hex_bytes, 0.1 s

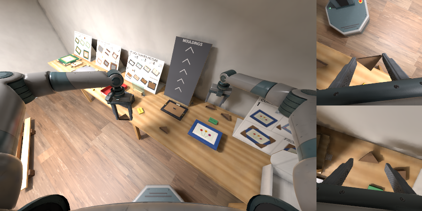R 437 637 600, 5 99 11, 90 0 -44, 93. L -211 561 398, -1 98 -19, -100 0 6, 75. Base. Head 0 48. Camera 713, 0 75 67, 100 0 0

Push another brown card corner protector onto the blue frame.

7F480788580080080046080080080080080080071F800800800800800
